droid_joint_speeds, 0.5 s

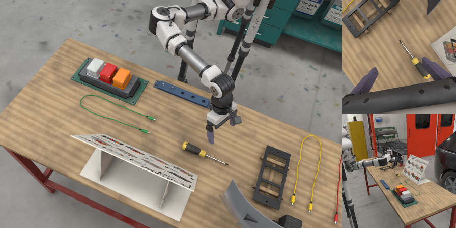R joints 52 98 -87 103 -81 73 -3, 785 54 148, 20 25 -95, 81 -59 1, 110. Torso joints 670. Base. Camera 1334 -111 1106, -52 -4 -86, -20 98 8

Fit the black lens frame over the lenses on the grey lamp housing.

[-0.33, -0.04, -0.01, -0.32, 0.13, 0.20, -0.70, 0.00, 0.000, 0.000, 0.000, 0.000]
